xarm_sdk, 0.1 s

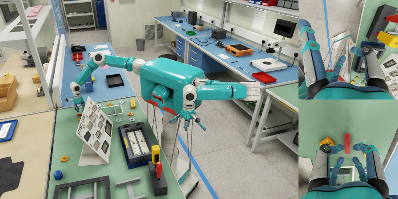R 410 -622 59, 0 -1 -100, -99 -17 0, 36, tips 0 -25 123, 25 0 123, 0 25 123, -25 0 123. L 301 339 311, -1 0 -100, 94 34 -1, 22, tips 0 18 123, 95 0 110, 0 -18 124, -96 0 108. Base. Camera 1117 823 1071, -62 -58 -53, -67 74 -3
right.set_servo_cartesian([409.6, -621.8, 59.2, 179.8, -0.5, -80.3])
right.set_gripper_position(244)
right.move_thumb(0.0, -24.8, 123.1)
right.move_index(24.8, 0.0, 122.8)
right.move_middle(0.0, 24.8, 122.9)
right.move_ring(-24.8, 0.0, 122.8)
left.set_servo_cartesian([300.6, 338.8, 310.8, -179.4, -0.2, 110.0])
left.set_gripper_position(149)
left.move_thumb(0.0, 17.5, 123.3)
left.move_index(94.7, 0.0, 109.9)
left.move_middle(0.0, -17.9, 123.6)
left.move_ring(-96.4, 0.0, 108.3)
base.move(0.0, 0.0, 0.0)

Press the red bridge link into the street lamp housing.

right.set_servo_cartesian([412.7, -621.1, 34.9, 179.7, -0.6, -80.0])
right.set_gripper_position(245)
right.move_thumb(0.0, -25.1, 123.4)
right.move_index(25.1, 0.0, 122.9)
right.move_middle(0.0, 24.3, 123.0)
right.move_ring(-25.1, 0.0, 122.9)
left.set_servo_cartesian([301.2, 338.6, 310.7, -179.4, -0.2, 110.0])
left.set_gripper_position(151)
left.move_thumb(0.0, 16.8, 123.3)
left.move_index(96.8, 0.0, 107.9)
left.move_middle(0.0, -18.0, 123.7)
left.move_ring(-95.9, 0.0, 108.9)
base.move(-0.3, 0.0, 0.0)
